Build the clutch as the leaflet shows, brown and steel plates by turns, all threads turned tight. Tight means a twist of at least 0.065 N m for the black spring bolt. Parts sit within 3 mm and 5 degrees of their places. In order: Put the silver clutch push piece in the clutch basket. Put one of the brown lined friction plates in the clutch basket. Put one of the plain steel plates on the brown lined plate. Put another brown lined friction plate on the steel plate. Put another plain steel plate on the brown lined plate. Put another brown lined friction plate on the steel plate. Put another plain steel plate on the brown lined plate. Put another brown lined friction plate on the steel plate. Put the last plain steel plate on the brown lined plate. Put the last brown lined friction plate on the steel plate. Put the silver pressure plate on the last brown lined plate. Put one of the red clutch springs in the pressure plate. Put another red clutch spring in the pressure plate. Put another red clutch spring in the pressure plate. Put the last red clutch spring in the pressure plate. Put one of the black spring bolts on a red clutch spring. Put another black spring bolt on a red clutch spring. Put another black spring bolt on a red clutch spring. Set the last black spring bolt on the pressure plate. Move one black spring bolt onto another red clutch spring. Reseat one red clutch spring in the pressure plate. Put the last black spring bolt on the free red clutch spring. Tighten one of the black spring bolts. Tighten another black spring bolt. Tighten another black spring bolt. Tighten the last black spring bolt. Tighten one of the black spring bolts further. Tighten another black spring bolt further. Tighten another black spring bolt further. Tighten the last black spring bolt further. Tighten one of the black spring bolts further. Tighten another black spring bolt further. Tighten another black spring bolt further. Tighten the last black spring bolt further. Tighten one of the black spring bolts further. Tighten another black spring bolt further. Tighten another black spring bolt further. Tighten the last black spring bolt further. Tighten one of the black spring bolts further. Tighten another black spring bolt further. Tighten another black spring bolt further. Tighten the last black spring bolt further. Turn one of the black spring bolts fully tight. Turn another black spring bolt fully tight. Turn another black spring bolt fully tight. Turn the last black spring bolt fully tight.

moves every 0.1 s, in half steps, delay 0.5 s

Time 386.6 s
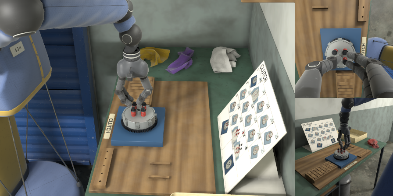C534 R486717567500600500400500498012t500482676i515517678m485516678e423593485

R496498498500400500500e492486503
R494500499500398500500
R494500502499398498500
R494506502499398498500e496490508
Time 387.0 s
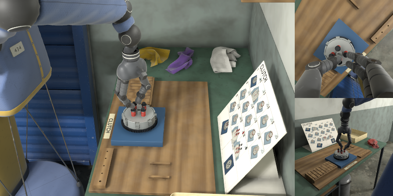C534 R485717566500600500426500433012t500482676i515517678m485516678e421590487

R496508501498398501500
R497512502498398501500t500505500i500496500m500496500
R497512502500398500500e500492507
R496510501500400500500t500505500m500496500e499488508
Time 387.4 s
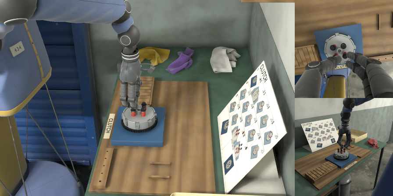C534 R484717565500600500489500401012t500482676i515517678m485516678e420587488

R496504501500428500500t500505500i500496500m500496500
R497500502500466500500t500505500i500496500m500496500
Rt500499500i500496500m500501500
R498498501t500499500i500496500m500501500
